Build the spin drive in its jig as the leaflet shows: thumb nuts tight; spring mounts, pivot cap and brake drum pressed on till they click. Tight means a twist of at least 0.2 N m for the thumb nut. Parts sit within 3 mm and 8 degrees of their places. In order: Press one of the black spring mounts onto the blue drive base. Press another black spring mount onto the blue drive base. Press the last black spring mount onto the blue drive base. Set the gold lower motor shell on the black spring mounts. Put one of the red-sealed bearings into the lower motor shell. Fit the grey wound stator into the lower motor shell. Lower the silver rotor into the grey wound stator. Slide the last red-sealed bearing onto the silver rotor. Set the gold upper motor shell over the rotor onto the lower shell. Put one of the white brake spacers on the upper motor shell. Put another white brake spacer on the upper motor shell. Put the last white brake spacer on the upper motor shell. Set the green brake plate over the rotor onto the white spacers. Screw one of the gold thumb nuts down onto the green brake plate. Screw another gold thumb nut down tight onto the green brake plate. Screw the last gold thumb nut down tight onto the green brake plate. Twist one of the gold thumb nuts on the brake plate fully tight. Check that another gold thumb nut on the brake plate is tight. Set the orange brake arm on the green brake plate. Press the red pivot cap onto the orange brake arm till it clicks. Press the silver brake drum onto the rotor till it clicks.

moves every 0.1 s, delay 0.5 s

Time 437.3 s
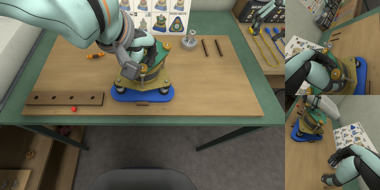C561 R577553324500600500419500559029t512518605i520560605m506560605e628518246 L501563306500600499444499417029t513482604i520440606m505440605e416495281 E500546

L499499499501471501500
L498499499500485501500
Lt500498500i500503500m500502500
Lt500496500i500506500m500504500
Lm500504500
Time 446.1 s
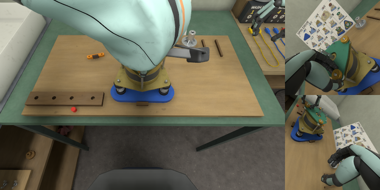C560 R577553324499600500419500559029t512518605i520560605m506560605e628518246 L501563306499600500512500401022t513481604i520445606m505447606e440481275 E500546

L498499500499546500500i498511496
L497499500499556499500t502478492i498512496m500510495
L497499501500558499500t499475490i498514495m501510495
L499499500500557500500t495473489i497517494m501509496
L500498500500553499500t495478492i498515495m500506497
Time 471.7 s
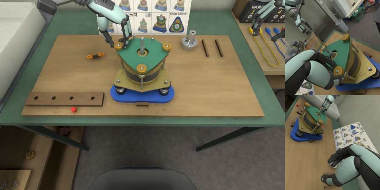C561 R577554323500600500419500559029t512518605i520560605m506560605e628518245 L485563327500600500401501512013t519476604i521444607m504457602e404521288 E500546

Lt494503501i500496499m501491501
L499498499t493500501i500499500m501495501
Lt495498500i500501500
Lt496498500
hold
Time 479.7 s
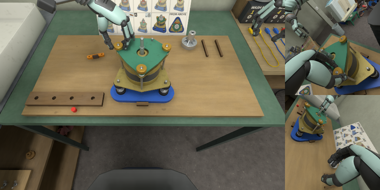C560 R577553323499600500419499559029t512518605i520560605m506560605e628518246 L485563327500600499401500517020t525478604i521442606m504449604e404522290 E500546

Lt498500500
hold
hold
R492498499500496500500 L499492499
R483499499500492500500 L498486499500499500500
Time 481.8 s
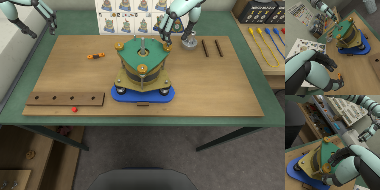C560 R522557325501600499404501472029t512518605i520560605m506560605e600519287 L437553326500600500410500456029t513482605i520440605m506440605e378517257 E500546

hold
hold
hold
hold
L502497498
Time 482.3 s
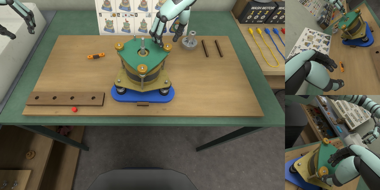C560 R518559325501600500406501467029t512518605i520560605m506560605e596523291 L426553326500600500417500444029t513482605i520440605m506440605e375518250 E500546

R502499498 L503497499
hold
R502498499
hold
hold
R501504499
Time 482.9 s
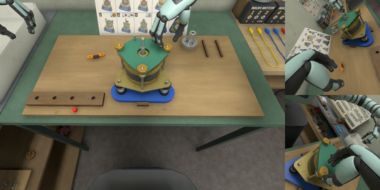C560 R518559325501600500406501467029t512518605i520560605m506560605e596523291 L427553326500600500417500444029t513482605i520440605m506440605e375518249 E500546

R501509499
R501510499
R501509499500499501500
R500504499500495501500
R501500499500492501500t501504500i500498500m500497500
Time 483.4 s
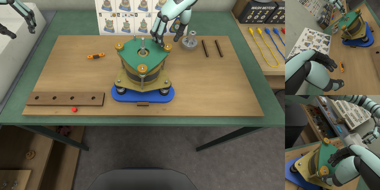C560 R519559325501600500406501467029t512518605i520560605m506560605e596523291 L427553326500600500417500444029t513482605i520440605m506440605e375518250 E500546

R501499499500494500500t501506500i500496500m500495500
R500499499500498500500t500506500i500496500m500495500
Rt500505500i500496500m500495500
Rt500500499i500496500m500497500
Rt500508498i500498500m500497499
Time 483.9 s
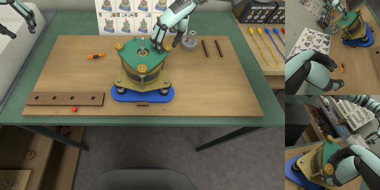C560 R519563325500600500408500462029t512518605i520560605m506560605e596526292 L427553326500600500417500444029t513482605i520440605m506440605e375518250 E500546

Rt502520493i499493497m499492496
Rt503531488i498488496m499487494
R501498498500504500500t504533486i498486495m499486493
R501498497500525500500
R500498497500547500500t503530486i498485495e524482480
R500498496500556500500 L501498497
R499498497501557500500t509530486i497487495
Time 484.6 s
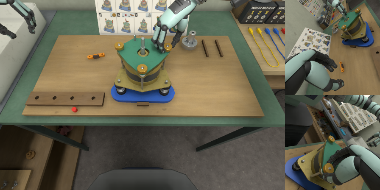C560 R519564325500600500409500459019t513523604i520555605m505554605e595527292 L427553326500600500417500444029t513482605i520440605m506440605e375518250 E500546

R498498499501558500500t514529487i497489496m499483493
R498498500500554501500t514522492i498492497m499487495
R499497499501534501500t507507499i499497499m500497499
Rt502497501i500501500m501505501
Rt502496501i500502500m501506501
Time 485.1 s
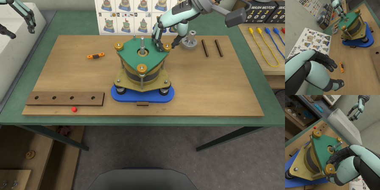C560 R518564324501600499404501527015t503527603i521552604m506556605e603519285 L427553326500600500417500444029t513482605i520440605m506440605e375518250 E500546

Rt503496501i500502500m500506501
R499498498500500500500t503496501i500502500m500505501
Rt505493501i500505500m500505500
Rt509493501m500503500
Rt512494502i499504501m499500500
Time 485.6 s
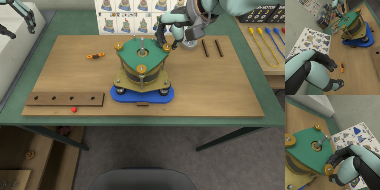C561 R518563324499600500438499578014t499527602i521553604m506554604e602506279 L427553326500600500417500444029t513482605i520440605m506440605e375518249 E500546

Rt509498501
Rt504501501 L501498499
Rt501502500
hold
hold
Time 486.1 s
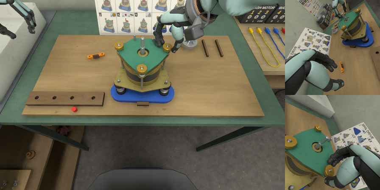C560 R518563324499600500438500578029t506518603i521558604m506561605e601506280 L427553326500600500417500444029t513482605i520440605m506440605e375518250 E500546

R503499499500487499500
R504499500500475499500t500503500i500497500m501498500
R504499501500482500500t500505500i500495500m501495500
Ri500495500
R500498498500499500500t500504500i500495500m500495500
R500498498t500499500i499500500m500495500
Rm500497500
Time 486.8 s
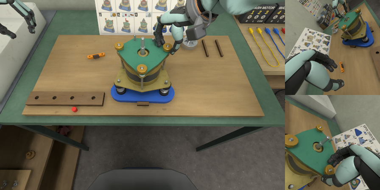C560 R518563324500600500432500573029t512518604i520560605m505560605e603508280 L427553326500600500417500444029t513482605i520440605m506440605e375518250 E500546

Rt502512497i499493498m499496498
Rt503524492i499487496m499491496
R501499498500504500500i499487496m499490495
R500499498500524500500t503522493i498487496
R498499498500544499500t504522493i498486496m500490496
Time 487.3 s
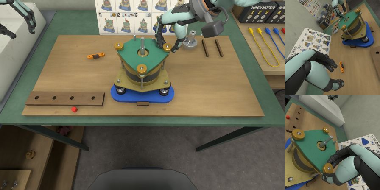C560 R519563325500600500421500561021t512521605i520556606m506554605e604511280 L427553326500600500417500444029t513482605i520440605m506440605e375518250 E500546

R497499498500554499500t506525490i497485495m500489495
R498499499501558500500t510528489i497485495m499487494
R499499500501559500500t513530487m499484493e439461501
R499498500501556499500t514524491i497490496m499487494
R499497500502537499500t508508499i499497499m500496499
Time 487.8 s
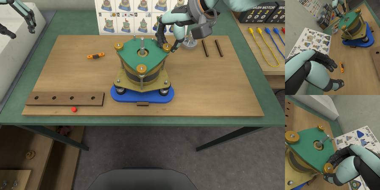C560 R519563324501600499438501579017t508524604i521554605m505553605e602508280 L427553326500600500417500444029t513482605i520440605m506440605e375518250 E500546

R499497499502515499500t505497501i500502500m500502500
Rt504495502i500502500m500504501
Rt505494501i500503500m500504500
Rt504496501i500503500m500503500
Rt504495501i500506500m500505500
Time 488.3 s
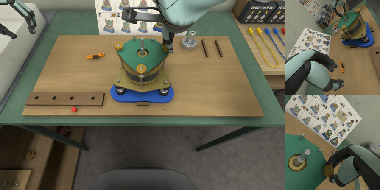C560 R518564325500600499535501594010t499528601i520550605m506552604e577489280 L427553326500600500417500444029t513482605i520440605m506440605e375518250 E500546

R501499499t508495501m500505500
Rt511496501i500504500m500503500
Rt507499501
hold
Ri499501500
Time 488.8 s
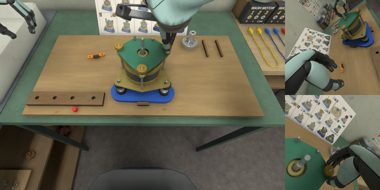C560 R518563325501600500541499591022t502521603i521554605m506557605e572487279 L427553326500600500417500444029t513482605i520440605m506440605e375518250 E500546

Rt501501500
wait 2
R501492499t501500500i500501500m500501500 L504503502500496500500t500498500i500501500m500501500
R502486499499499500500 L507509506500491500500t500492499i500504500m500504499
R510482499500493500500 L510516511500484500500t500497500i500501500m500502500
R521482498500487500500 L514523516501478500500t500491498i500505499m500505499
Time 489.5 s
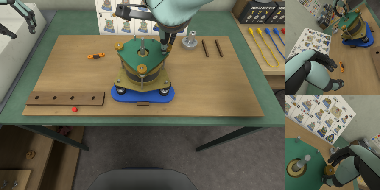C560 R518563325501600500541499591030t512518604i520560605m506560605e572487279 L427553326500600500417500444029t513482605i520440605m506440605e375518250 E500546

R535487498500479500500 L518529521501474501500t500502500i500499500m500499500
R546493499500471500500 L520533524501470500500i500499500m500499500
R550495499499468500500 L521535525501468500500
R549496498499468500500 L521535525501468500500
R549496498499468500500 L519535525501468500500e525506541
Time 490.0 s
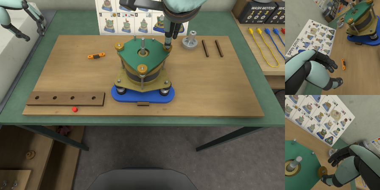C560 R521558325501600500534500594030t513518604i520561605m506561605e576486277 L430559330500600499429499430023t513477604i520442605m506442605e376518252 E500546

R549496498499468500500 L518534524502469500500e530506542
R549496498500468500500 L517530521502472500500
R548496498500468499500 L514526518502476501500
R543497498500471499500 L510520514501482501500
R535497499500475500500 L507513509501488500500
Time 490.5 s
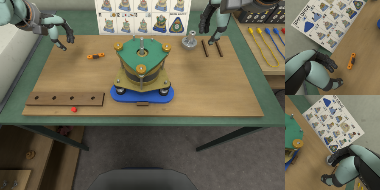C560 R545555324500600500479500598031t513518604i520561605m506561605e611501265 L440579344500600499479499402025t513479604i520442605m506442605e382521267 E500546

R525497499500481500500 L503506503501493500500
R516497499500488499500
R507497498500494499500
R501498498
hold
